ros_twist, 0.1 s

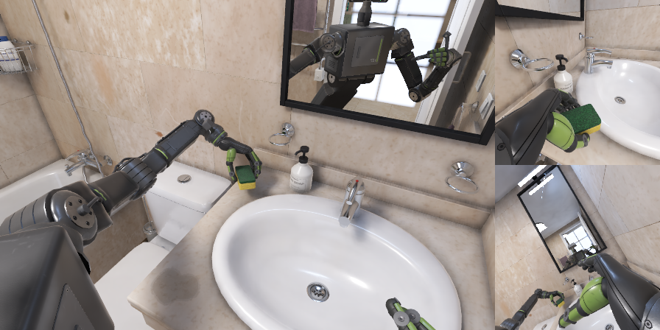R 384 -60 1173, -22 97 -13, 87 25 42, 96, tips 15 -12 123, 21 106 124, 4 106 125, -13 107 122, -28 104 102. L 436 562 943, 0 -59 -81, -99 12 -9, 50, tips 15 -16 124, 21 -81 126, 4 -80 125, -12 -79 122, -27 -78 109. Camera 243 -158 1492, 22 80 -56, 96 -28 -1

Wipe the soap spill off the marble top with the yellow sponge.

right_twist: {linear: {x: 0.000, y: 0.000, z: 0.000}, angular: {x: 0.00, y: 0.00, z: 0.00}}
right_gripper: {position: 0.096}
right_thumb: {thumb_x: 0.000, thumb_y: 0.000, thumb_z: 0.000}
right_index: {index_x: 0.000, index_y: 0.000, index_z: 0.000}
right_middle: {middle_x: 0.000, middle_y: 0.000, middle_z: 0.000}
right_ring: {ring_x: 0.000, ring_y: 0.000, ring_z: 0.000}
right_little: {little_x: 0.000, little_y: 0.000, little_z: 0.000}
left_twist: {linear: {x: 0.000, y: 0.000, z: 0.000}, angular: {x: 0.00, y: 0.00, z: 0.00}}
left_gripper: {position: 0.034}
left_thumb: {thumb_x: 0.008, thumb_y: 0.011, thumb_z: 0.000}
left_index: {index_x: 0.000, index_y: 0.000, index_z: 0.000}
left_middle: {middle_x: 0.000, middle_y: 0.000, middle_z: 0.000}
left_ring: {ring_x: 0.000, ring_y: 0.000, ring_z: 0.000}
left_little: {little_x: 0.000, little_y: 0.000, little_z: 0.000}
